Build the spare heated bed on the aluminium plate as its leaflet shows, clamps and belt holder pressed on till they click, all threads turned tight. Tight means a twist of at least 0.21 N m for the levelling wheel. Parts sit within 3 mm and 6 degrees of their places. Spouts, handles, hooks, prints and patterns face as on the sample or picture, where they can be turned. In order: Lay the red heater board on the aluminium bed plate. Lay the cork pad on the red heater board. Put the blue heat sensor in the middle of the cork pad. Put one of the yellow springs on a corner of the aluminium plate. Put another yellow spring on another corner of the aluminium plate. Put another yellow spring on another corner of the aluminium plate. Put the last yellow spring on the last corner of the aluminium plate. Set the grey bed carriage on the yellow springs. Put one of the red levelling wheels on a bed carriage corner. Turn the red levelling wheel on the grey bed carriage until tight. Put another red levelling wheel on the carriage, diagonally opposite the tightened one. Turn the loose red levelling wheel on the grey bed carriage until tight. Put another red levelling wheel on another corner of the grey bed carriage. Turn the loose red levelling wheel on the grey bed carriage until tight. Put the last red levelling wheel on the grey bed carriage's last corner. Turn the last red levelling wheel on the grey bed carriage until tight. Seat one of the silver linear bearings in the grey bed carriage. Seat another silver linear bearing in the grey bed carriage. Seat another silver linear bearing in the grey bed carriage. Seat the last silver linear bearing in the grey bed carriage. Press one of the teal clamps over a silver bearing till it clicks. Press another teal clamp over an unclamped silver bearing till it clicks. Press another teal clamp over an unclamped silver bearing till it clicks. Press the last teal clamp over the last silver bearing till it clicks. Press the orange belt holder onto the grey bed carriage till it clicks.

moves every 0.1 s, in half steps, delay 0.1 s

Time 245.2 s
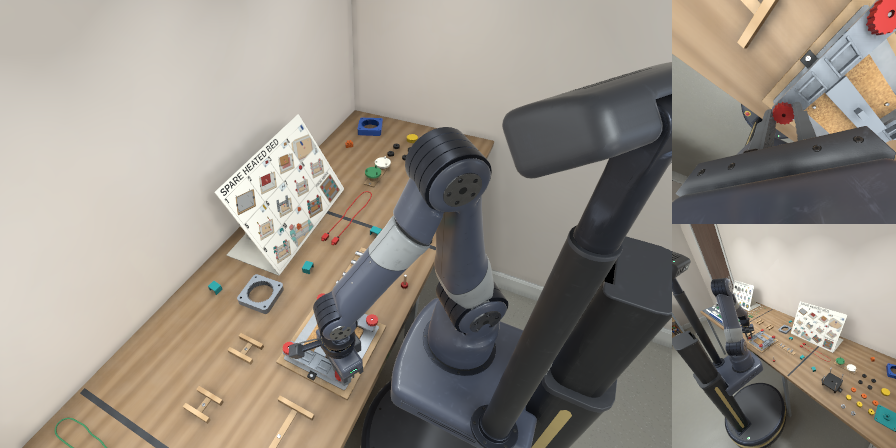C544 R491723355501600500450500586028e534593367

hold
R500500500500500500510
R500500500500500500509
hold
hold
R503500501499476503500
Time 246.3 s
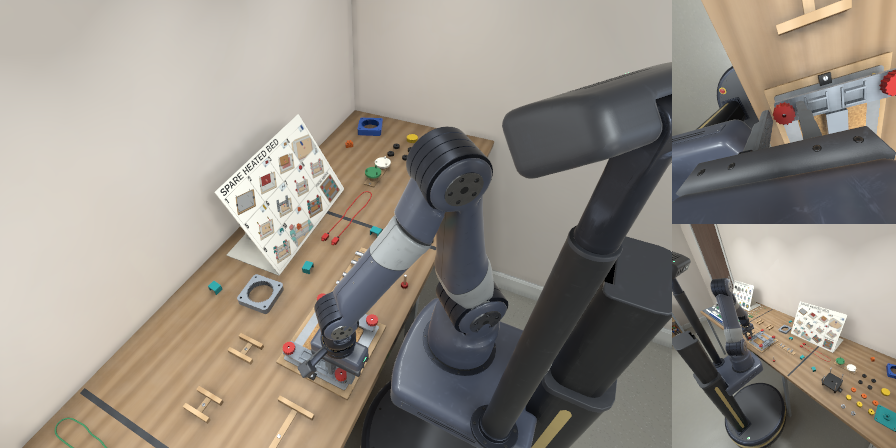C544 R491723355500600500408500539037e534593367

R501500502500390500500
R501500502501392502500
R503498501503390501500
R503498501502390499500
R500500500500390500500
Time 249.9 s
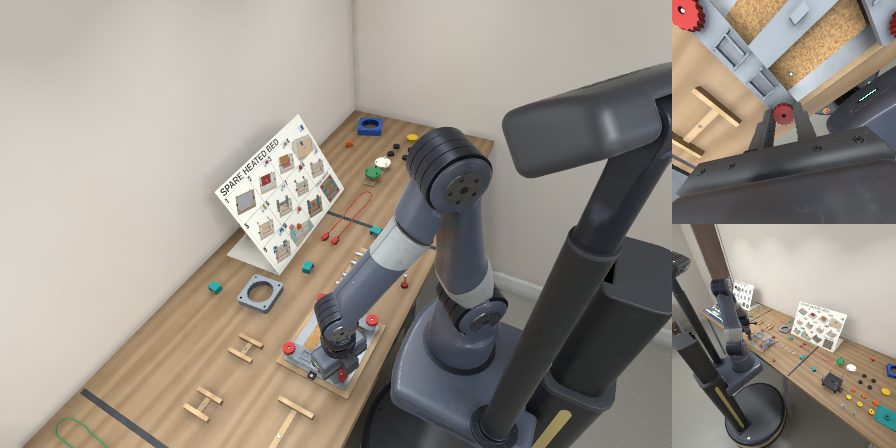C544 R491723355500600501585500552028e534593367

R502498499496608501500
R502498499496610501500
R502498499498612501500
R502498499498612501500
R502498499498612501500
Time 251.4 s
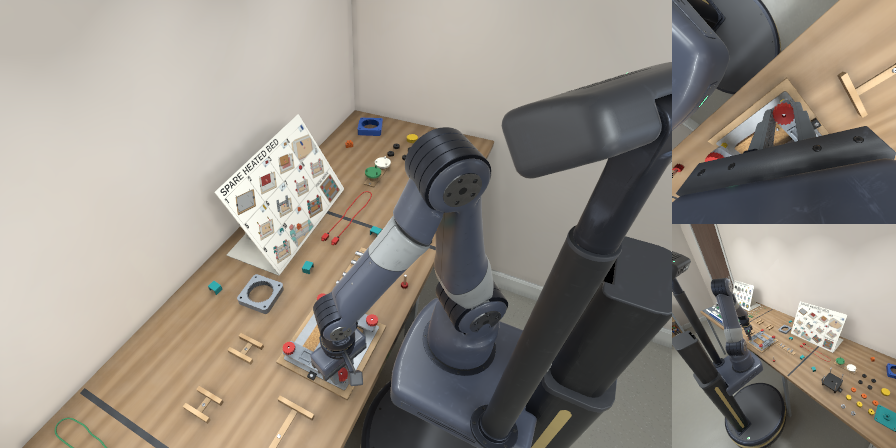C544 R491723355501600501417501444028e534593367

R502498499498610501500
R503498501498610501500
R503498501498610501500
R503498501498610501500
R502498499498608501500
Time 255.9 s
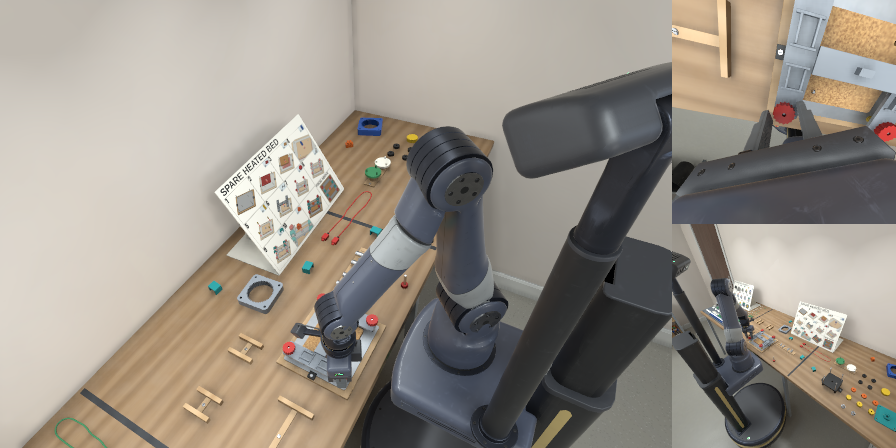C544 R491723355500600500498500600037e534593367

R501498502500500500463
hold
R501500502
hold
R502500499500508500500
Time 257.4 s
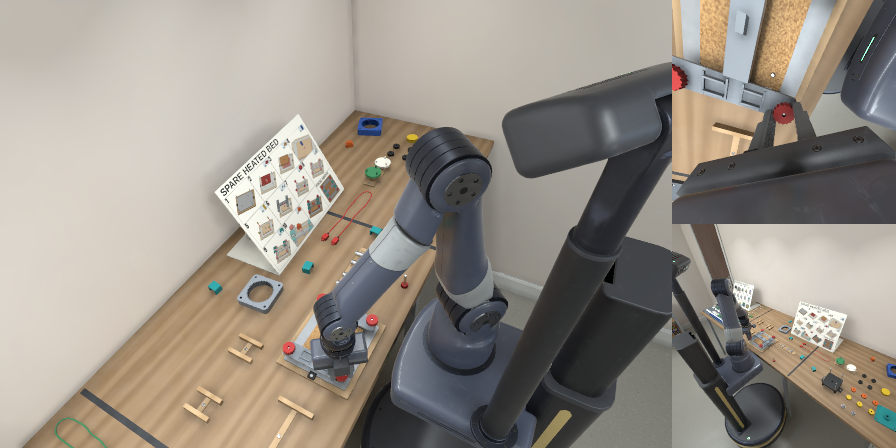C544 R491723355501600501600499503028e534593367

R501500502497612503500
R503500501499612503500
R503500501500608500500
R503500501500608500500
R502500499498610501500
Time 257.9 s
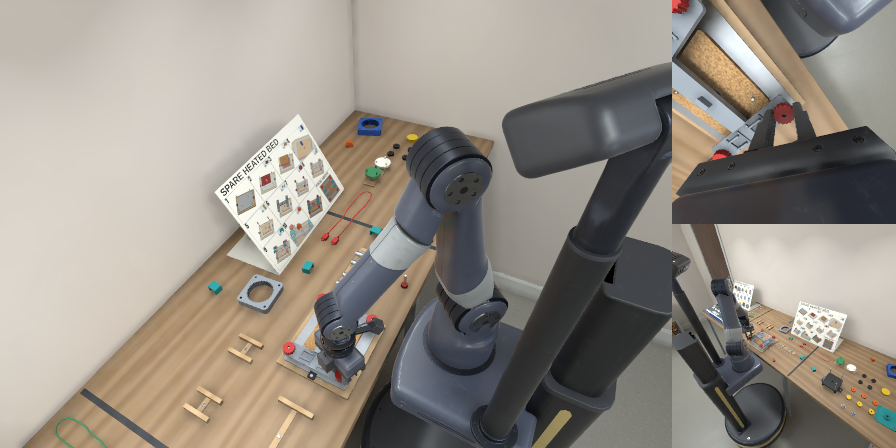C544 R491723355500600500554500416028e534593367

R502500499498610501500
R502500499498610501500
R502500499498610501500
R502498499498610501500
R502498499496610501500
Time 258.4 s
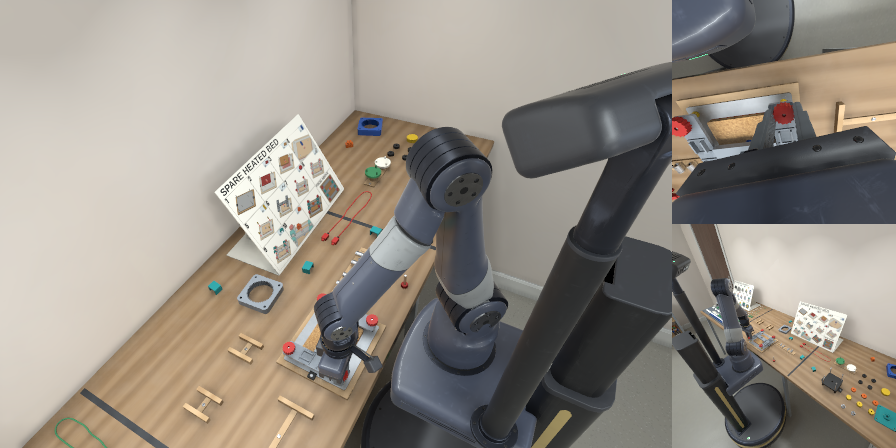C544 R491723355500600501455501411028e534593367

R502498499496610501500
R502498499496610501500
R502498499498610501500
R502498499498612501500
R502498499499608503500
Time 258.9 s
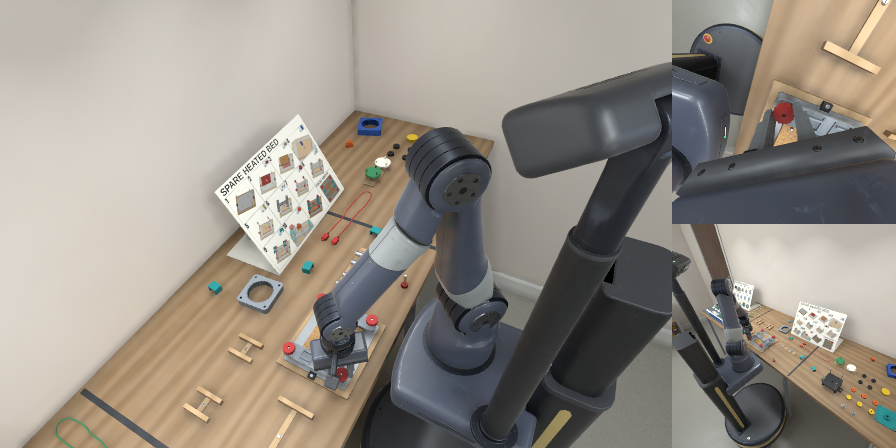C544 R491723355501600501400501493028e534593367

R502498499499610503500
R502498499499612503500
R500498500499604503500
R500498500499564503500
hold
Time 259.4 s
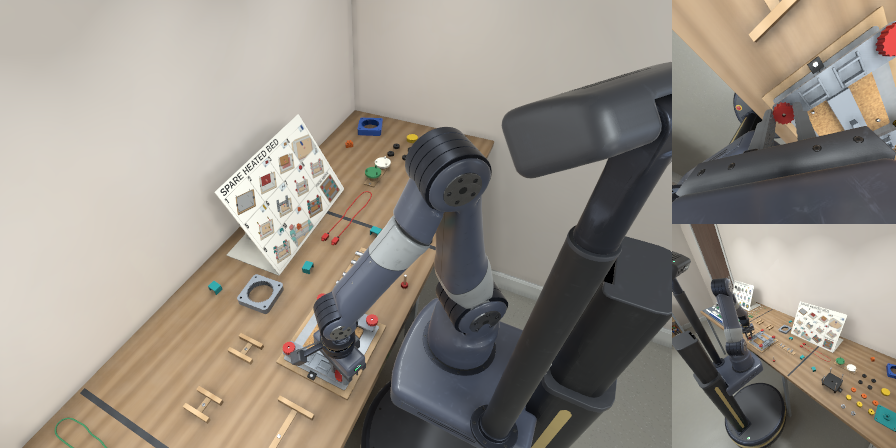C544 R491723355501600500441500581028e534593367

hold
R502498499500500500500
hold
hold
R502498499500500500510
R502498499500500500509
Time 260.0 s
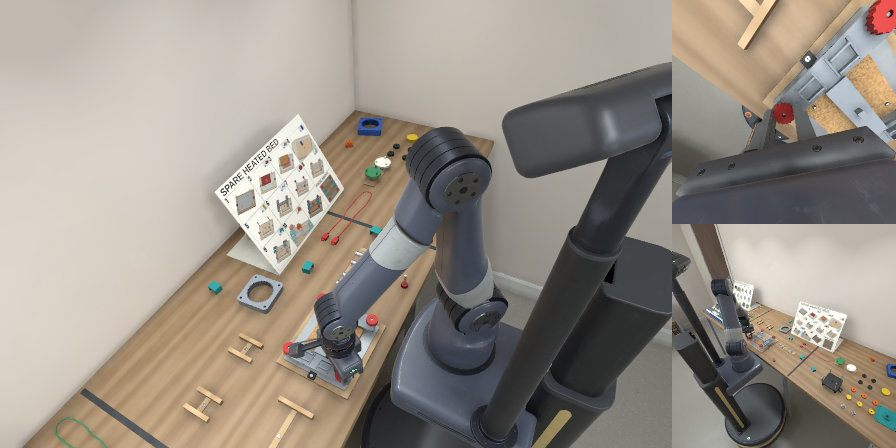C544 R491723355500600500450500586028e534593367

hold
R501500502
R501500502500492500500
R501500502500454500500
R501498502501414502500
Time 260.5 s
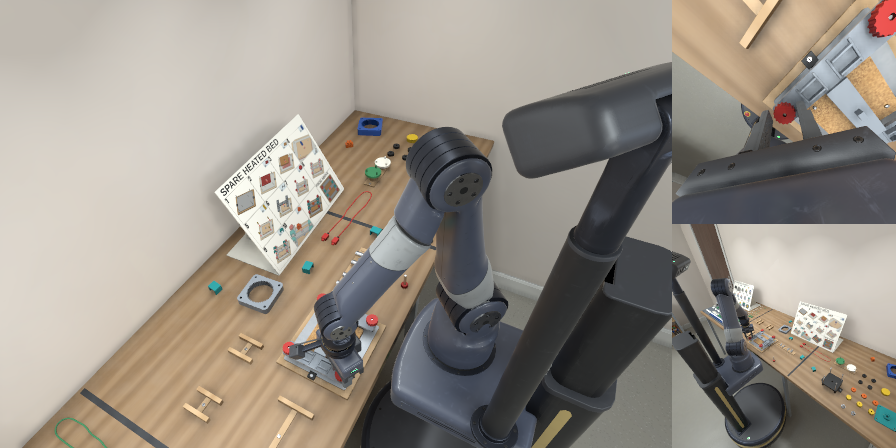C544 R491723355500600500444500583037e534593367

R501498502501396502500
R501500502500390500500
R501500502500388500500
R501500502500390500500
R503498501502392499500
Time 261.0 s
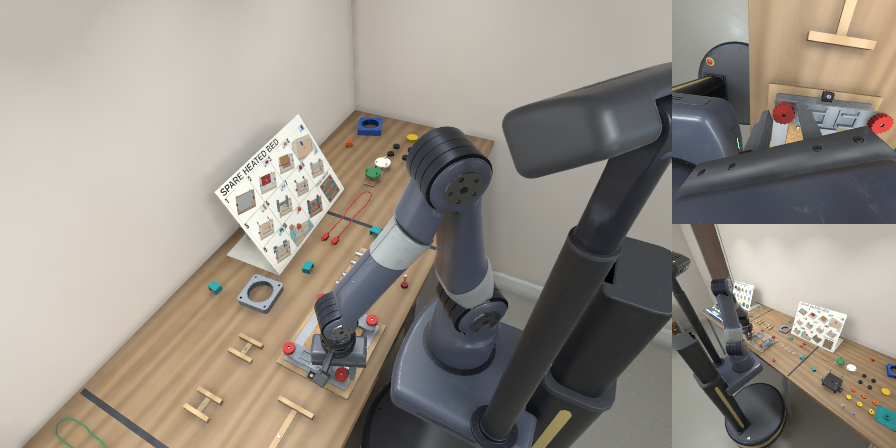C544 R491723355500600500400500499037e534593367

R502498499502390499500
R500500500500388500500
R501500502500388500500
R501500502501390502500
R503500501501390502500
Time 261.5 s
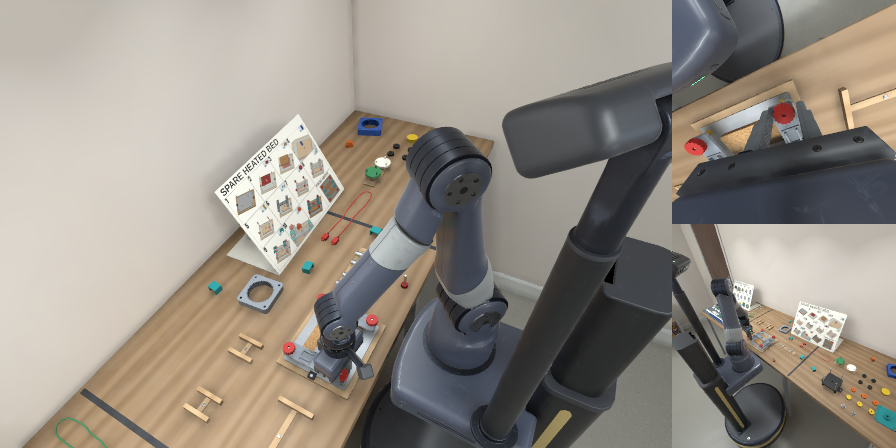C544 R491723355500600500451500413037e534593367

R501498502500390500500
R501498502502390499500
R500500500502392499500
R502500499500392500500
R501500502500390500500
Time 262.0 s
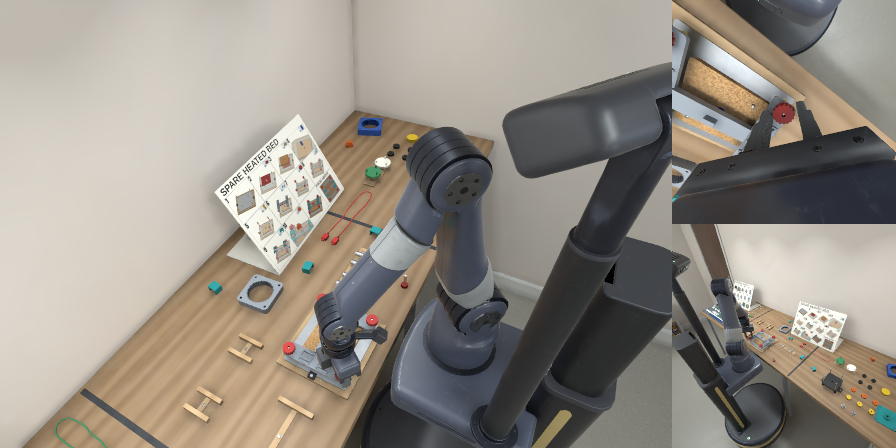C544 R491723355500600500549500413037e534593367

R501498502501390502500
R501498502501390502500
R503500501502390499500
R501500502502392499500
R500500500500392500500
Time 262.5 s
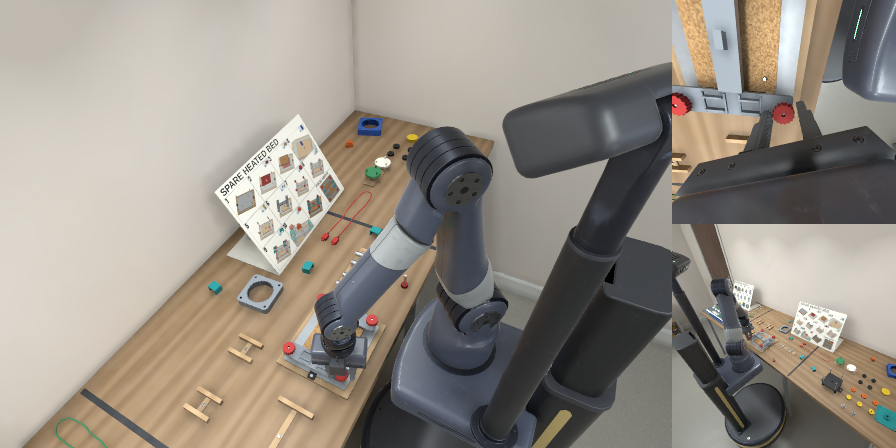C544 R491723355500600500600500498037e534593367

R501498502500390500500
R501498502501390502500
R501500502501390502500
R503500501500390500500
R502500499502392499500
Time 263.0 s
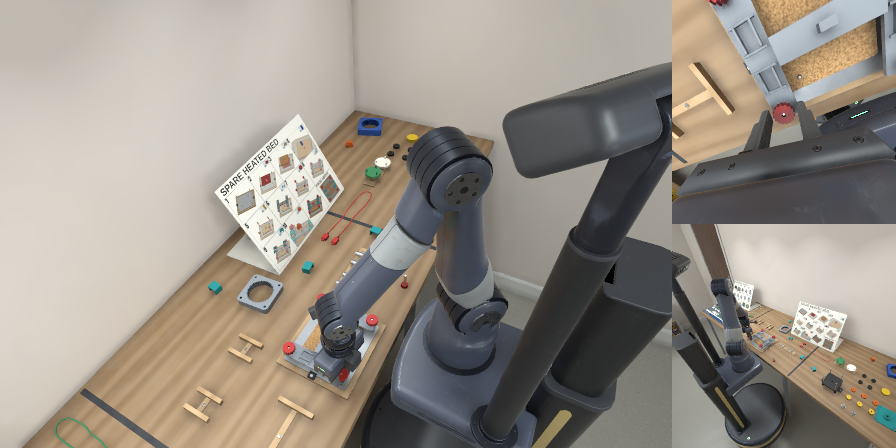C544 R491723355500600500553500585037e534593367

R500498500501398502500
R501498502500436500500
R501500502500476500500
hold
R503500501500500500463
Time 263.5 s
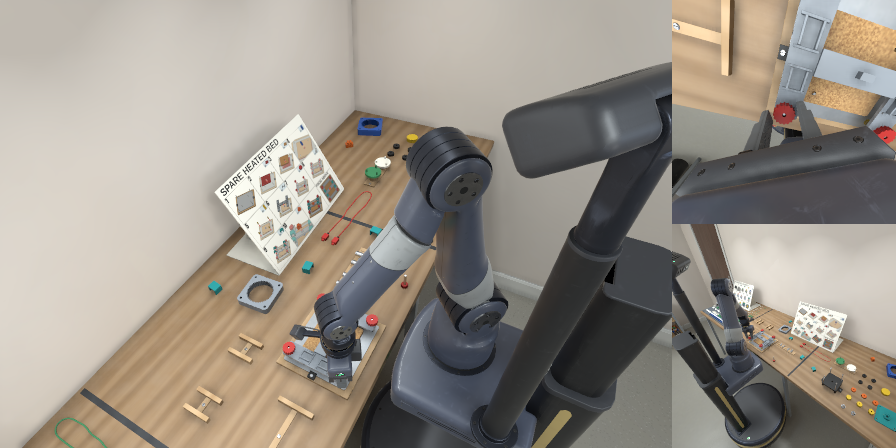C544 R491723355500600500496500600037e534593367

hold
hold
hold
R500498500500508500500
R500498500500546500500
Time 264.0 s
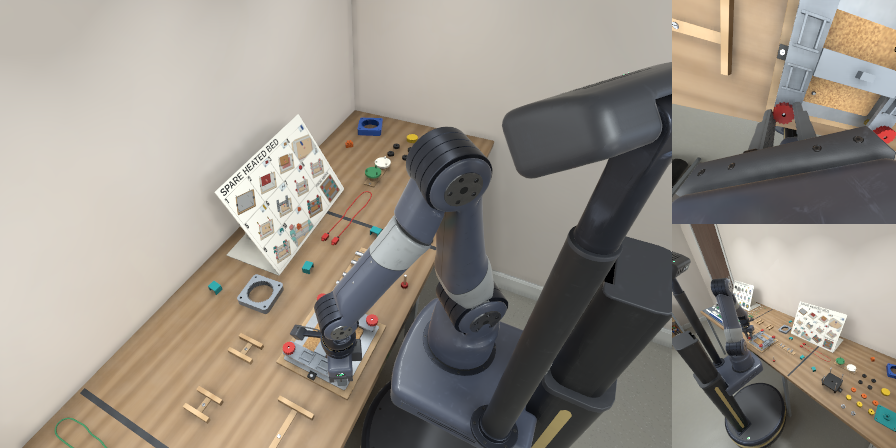C544 R491723355500600500496500600028e534593367

R500498500498588501500
R500498500498608501500
R500498500498610501500
R501498502498610501500
R501498502498610501500
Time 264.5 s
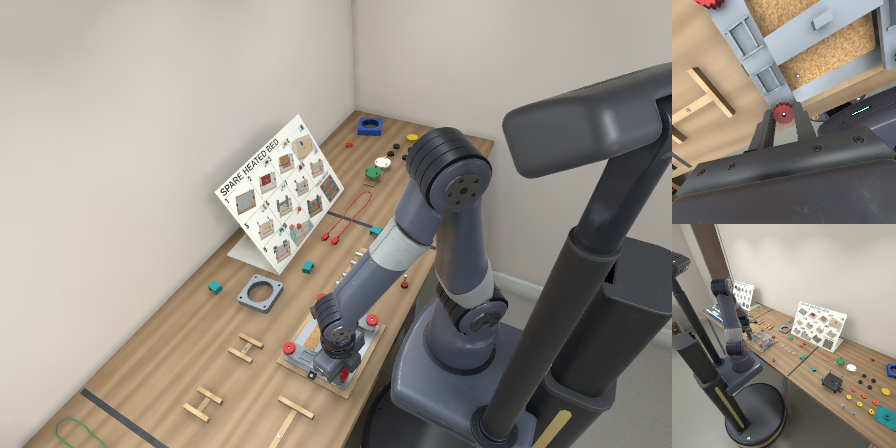C544 R491723355500600501573499569028e534593367

R501498502498610501500
R501498502498610501500
R501498502498610501500
R501498502499608503500
R503498501499610503500
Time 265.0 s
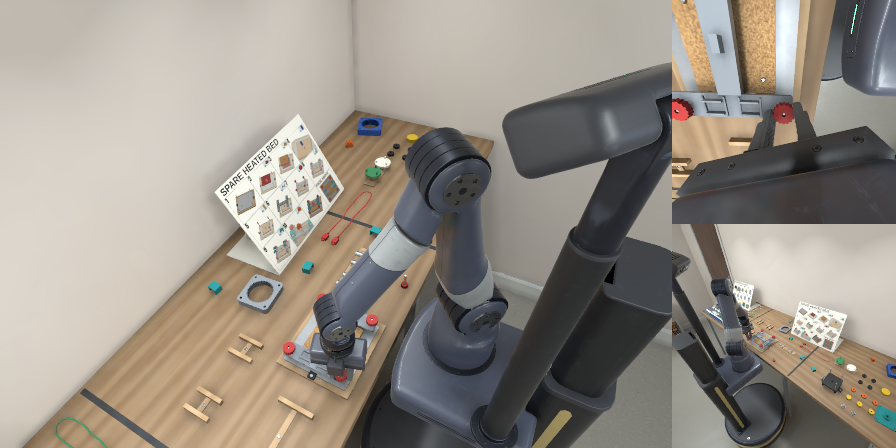C544 R491723355501600500596499473028e534593367

R503498501499612503500
R503498501498610501500
R503498501498608501500
R503498501500612500500
R503498501498612501500
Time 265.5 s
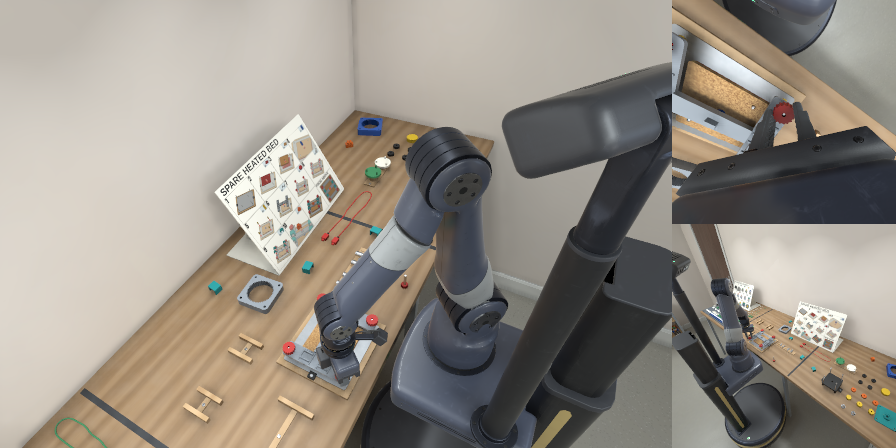C544 R491723355500600500526500403028e534593367

R503498501498610501500
R503498501498608501500
R502498499497610499500
R502498499497610499500
R502498499498612501500
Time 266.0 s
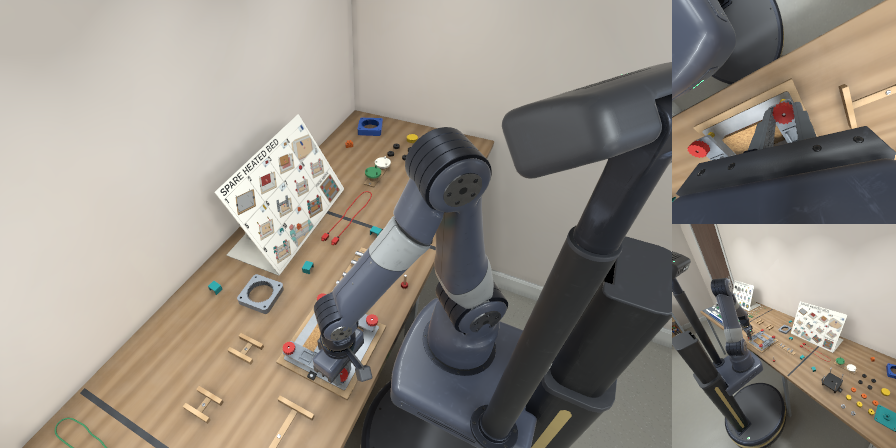C544 R491723355500600501430501428028e534593367

R502498499498610501500
R502498499496608501500
R502498499497610503500
R502498499499610503500
R502498499498610501500
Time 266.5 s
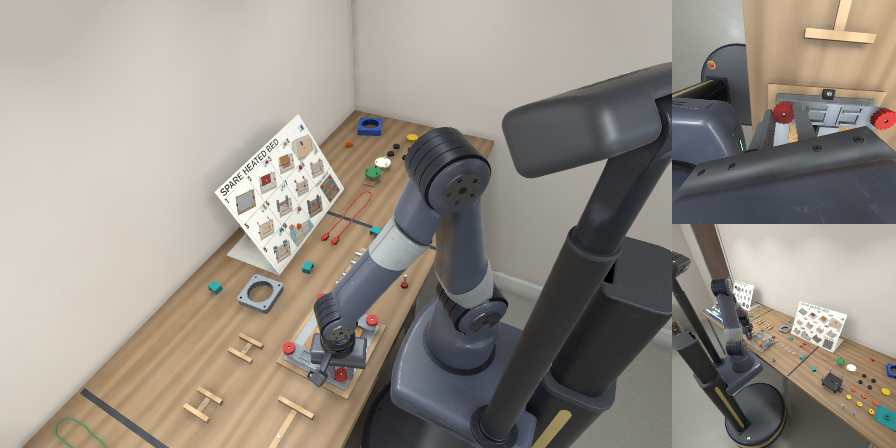C544 R491723355501600500403501524028e534593367

R502498499499608503500
R500498500499602503500
R500498500498564501500
hold
hold
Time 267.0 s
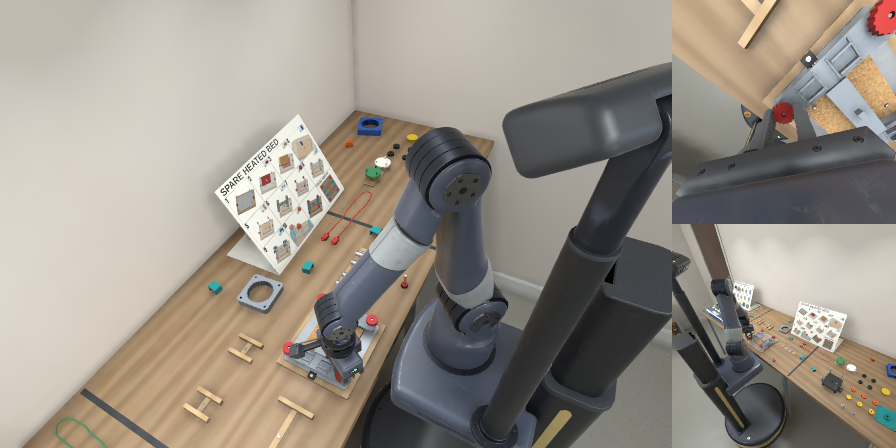C544 R491723355500600500449500586028e534593367

hold
R500496500500500500510
R500496500500500500509
hold
R503500501
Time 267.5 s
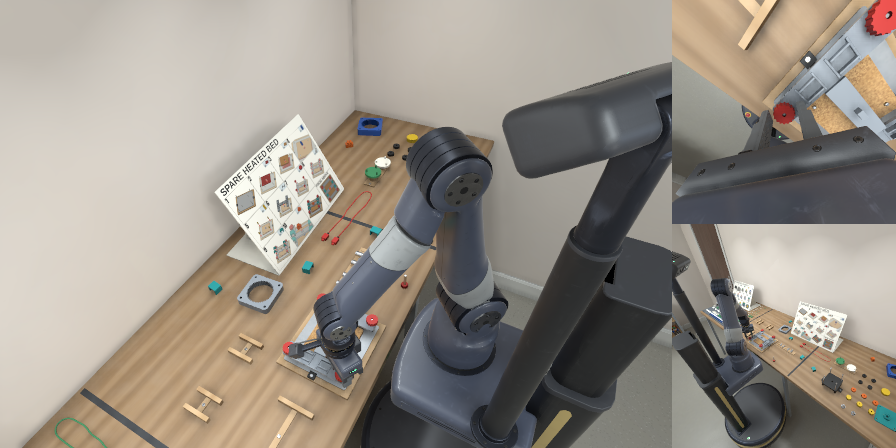C544 R491723355500600500450500586037e534593367

R503500501498478501500
R503500501500436500500
R501500502500406500500
R500500500500396500500
R501500502501396502500
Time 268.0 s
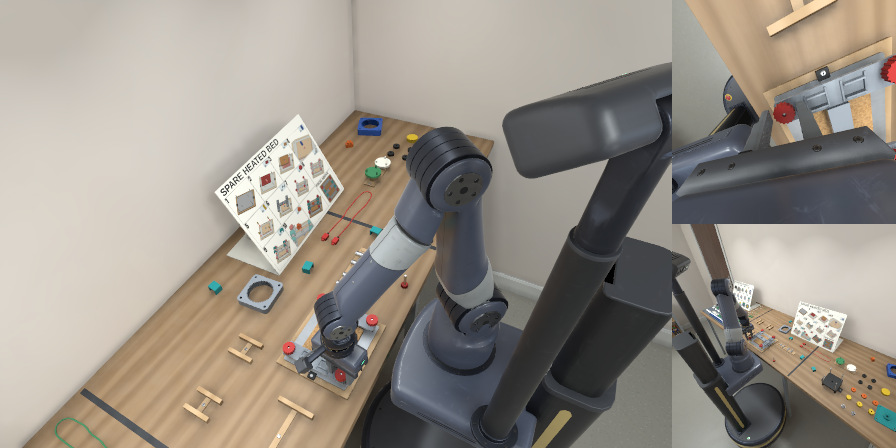C544 R491723355500600500414500550037e534593367

R501498502501396502500
R501498502500398500500
R500500500502396499500
R503500501502398499500
R503498501500396500500
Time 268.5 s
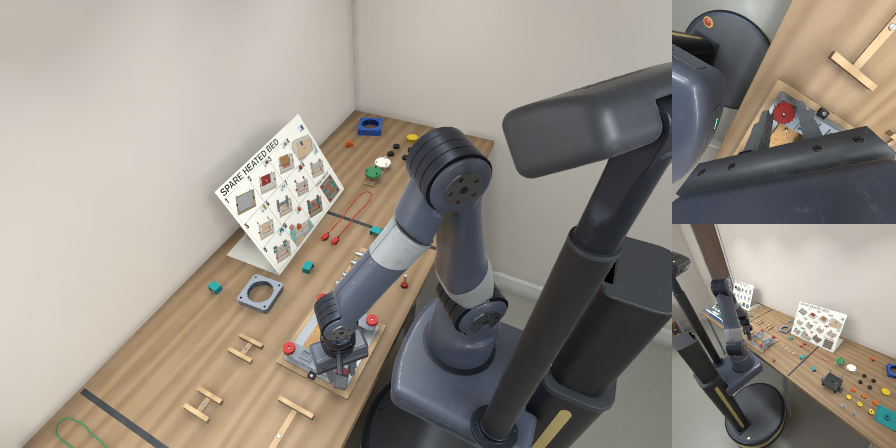C544 R491723355500600500410500456037e534593367

R501498502500396500500
R501500502500396500500
R500500500500396500500
R501500502500396500500
R501500502501396502500
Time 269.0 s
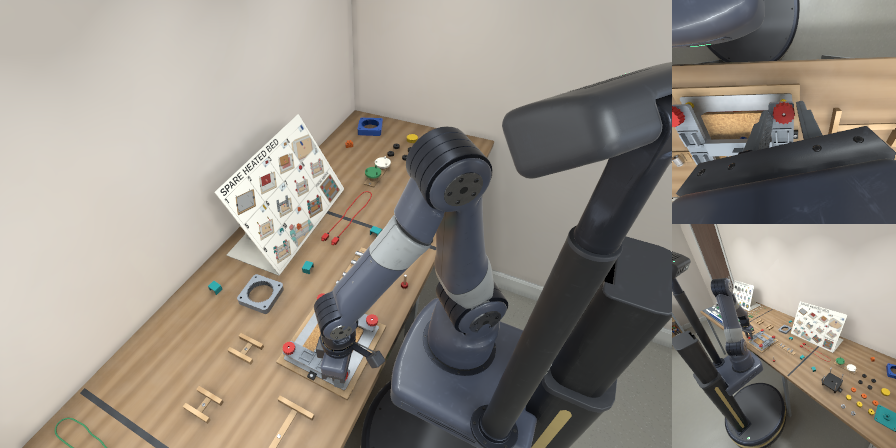C544 R491723355500600500486500401037e534593367

R503500501501396502500
R502498499502420499500
R500498500502460499500
hold
hold
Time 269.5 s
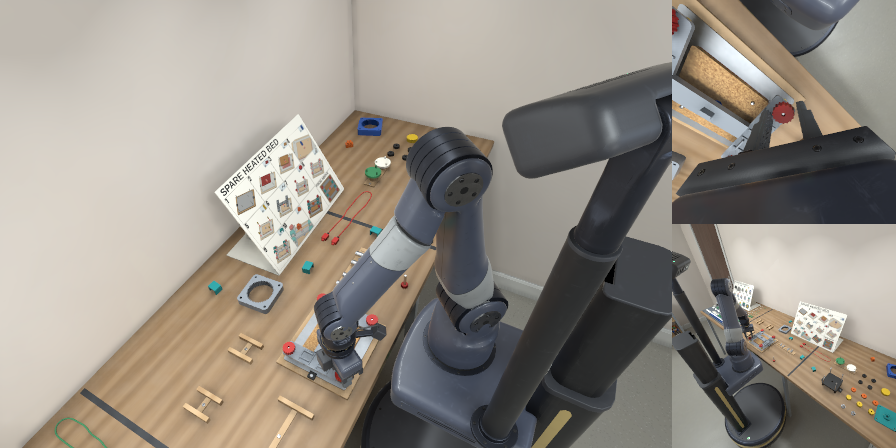C544 R491723355500600500550500413037e534593367

R503500501498500501463
hold
hold
hold
hold
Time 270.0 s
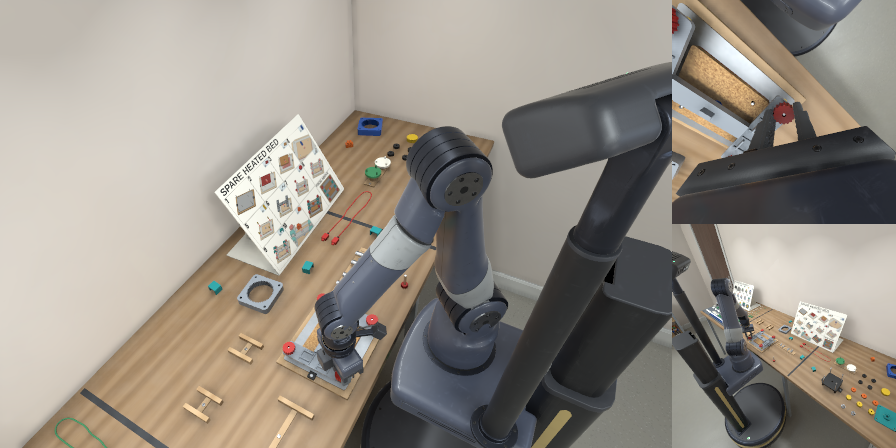C544 R491723355500600500550500413028e534593367

hold
R500498500500526500500
R500498500500570500500
R500498500500600500500
R500498500500608500500
R500498500498608501500
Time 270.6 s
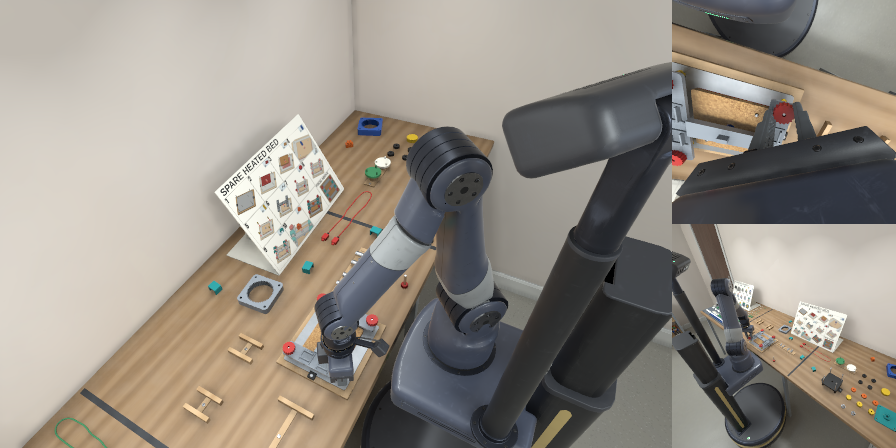C544 R491723355500600500498500400028e534593367

R500498500498610501500
R500498500498610501500
R501498502498610501500
R501498502498610501500
R501498502498610501500
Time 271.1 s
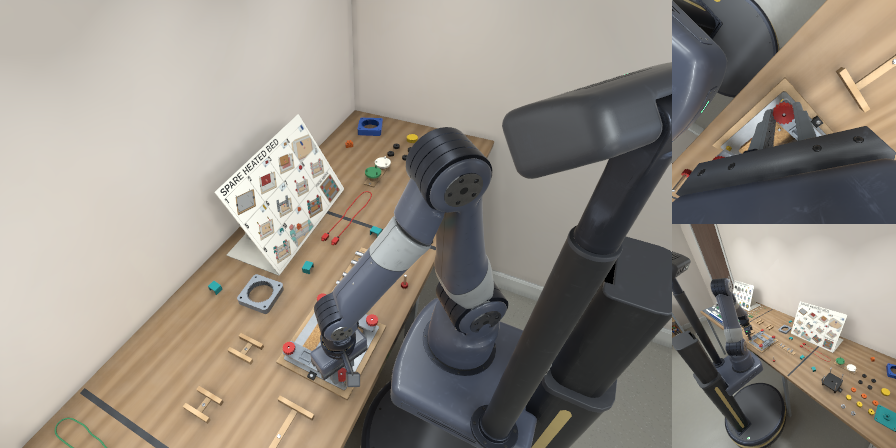C544 R491723355500600501413501450028e534593367

R503498501496612501500
R503498501498610501500
R503498501498612501500
R502498499500612500500
R503498501500588500500
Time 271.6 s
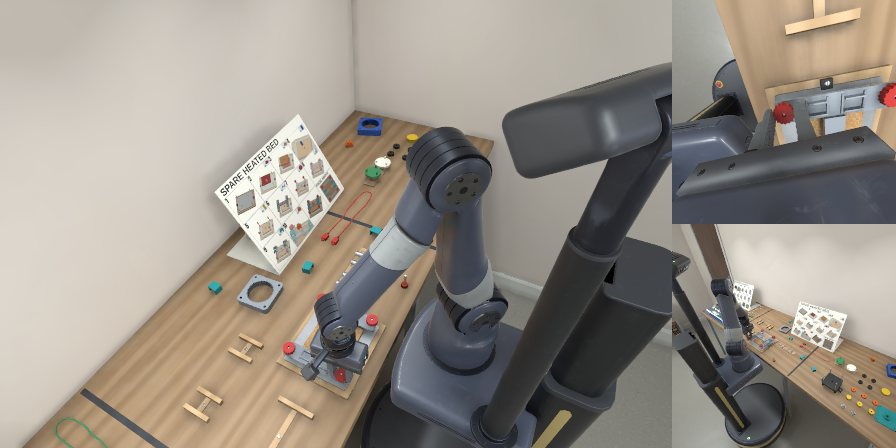C544 R491723355500600500412500548028e534593367

R503498501500544500500
hold
hold
R503498501500504500510
R503498501500502500509
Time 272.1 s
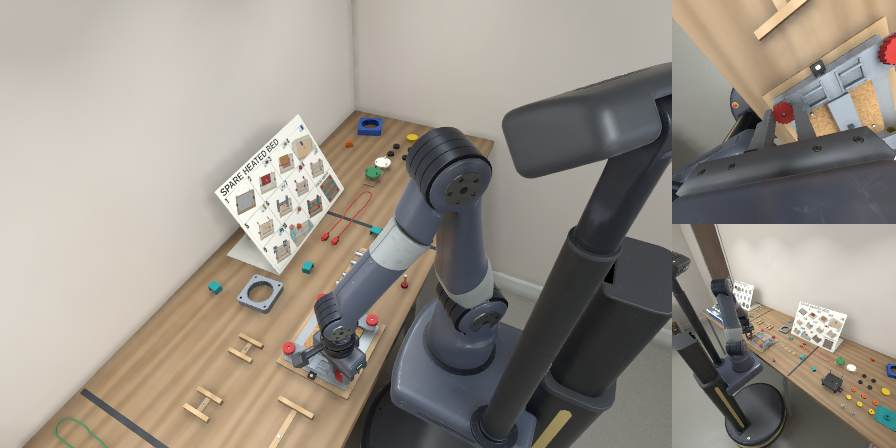C544 R491723355500600500429500571028e534593367

hold
hold
R501498502
R501486502
R501472508
R506464536500498500500
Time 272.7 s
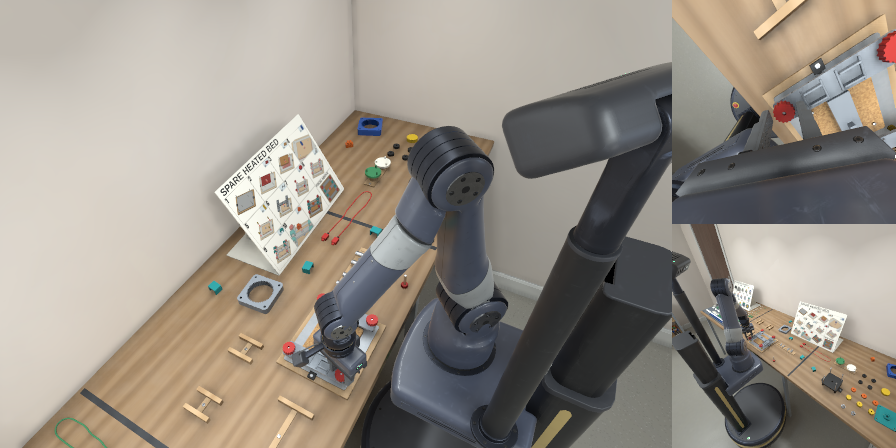C544 R491722355500600500430500571037e536592367

R510466566500494500500
R513478588500492500500
R516490602500492500500
R516496609500492500500
R516498609502490499500
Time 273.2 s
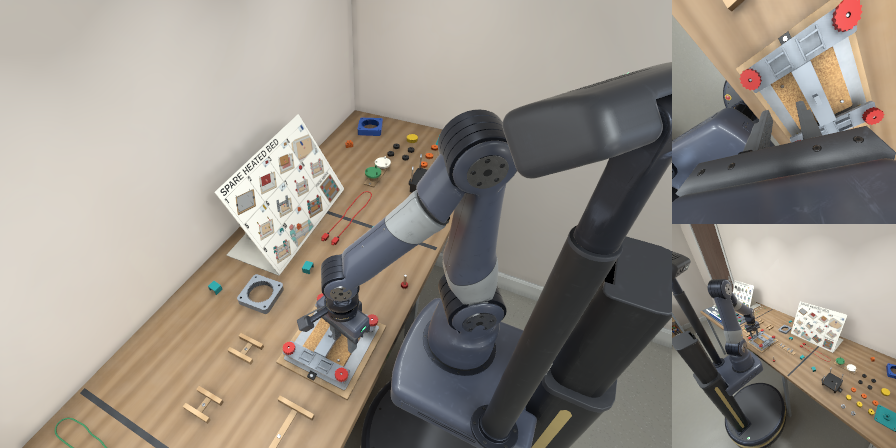C544 R493715373500600499426501568037e546590374

R516500609502490499500
R516502609503490501500
R516502609503490501500
R515500607504490499500
R516500609504490499500
